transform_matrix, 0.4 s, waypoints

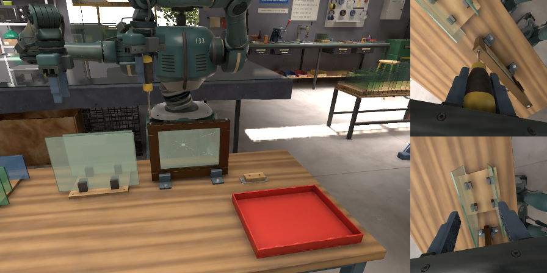R 373 -386 1072, 0 0 -100, -100 1 0, 57. L 392 -139 1121, -1 -2 -100, -57 82 -1, 29. Base. Camera 1179 -109 1279, -90 16 -41, 18 98 1
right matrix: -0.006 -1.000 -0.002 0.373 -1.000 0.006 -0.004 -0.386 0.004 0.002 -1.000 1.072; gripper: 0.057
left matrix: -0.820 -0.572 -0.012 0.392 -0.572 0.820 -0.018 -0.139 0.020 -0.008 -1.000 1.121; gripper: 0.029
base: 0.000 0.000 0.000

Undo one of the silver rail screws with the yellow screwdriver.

left matrix: -0.988 -0.154 -0.020 0.392 -0.154 0.988 -0.009 -0.140 0.021 -0.005 -1.000 1.133; gripper: 0.001
